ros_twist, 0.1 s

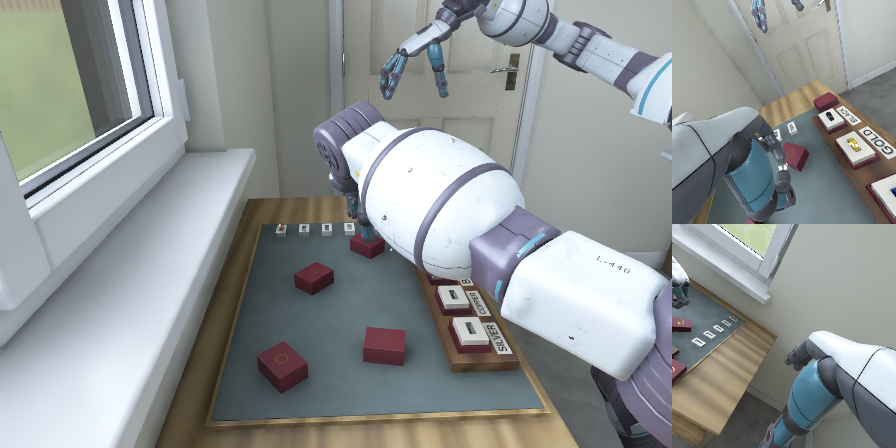R 589 -512 264, 0 0 -100, 100 0 0, 119, tips 21 -14 152, 30 130 154, 6 130 155. L 760 -100 80, -9 -6 -99, -5 100 -5, 7, tips 24 -37 134, 27 -74 136, 9 -55 79. Base. Camera 843 619 452, -4 -90 -44, -100 5 -1

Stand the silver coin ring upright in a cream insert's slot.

right_twist: {linear: {x: 0.000, y: 0.000, z: 0.000}, angular: {x: 0.00, y: 0.00, z: 0.00}}
right_gripper: {position: 0.119}
right_thumb: {thumb_x: 0.000, thumb_y: 0.000, thumb_z: 0.000}
right_index: {index_x: 0.000, index_y: 0.000, index_z: 0.000}
right_middle: {middle_x: 0.000, middle_y: 0.000, middle_z: 0.000}
left_twist: {linear: {x: -0.101, y: 0.196, z: 0.004}, angular: {x: 0.00, y: 0.16, z: -0.04}}
left_gripper: {position: 0.000}
left_thumb: {thumb_x: 0.000, thumb_y: 0.000, thumb_z: 0.000}
left_index: {index_x: 0.000, index_y: 0.000, index_z: 0.000}
left_middle: {middle_x: 0.000, middle_y: 0.000, middle_z: 0.000}
cmd_vel: {linear: {x: 0.000, y: 0.000}, angular: {z: 0.00}}
